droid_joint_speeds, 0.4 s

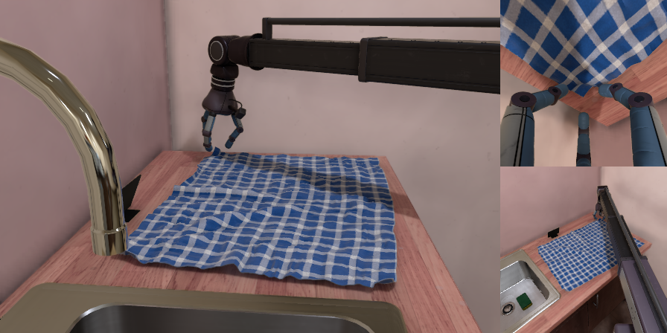R joints 85 270 270 0 -78 -51, 144 -1027 46, 2 -21 -98, 82 -55 13, 51, tips 0 -34 147, 29 17 147, -29 17 147. Torso joints 717. Camera 896 -37 369, -63 -71 -30, -75 66 -1

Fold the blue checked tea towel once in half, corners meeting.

[0.00, 0.000, 0.000, 0.00, 0.00, 0.00, 0.63, 0.000, 0.000, 0.000, 0.000, 0.000, 0.000, 0.000, 0.000, 0.000, -0.060]
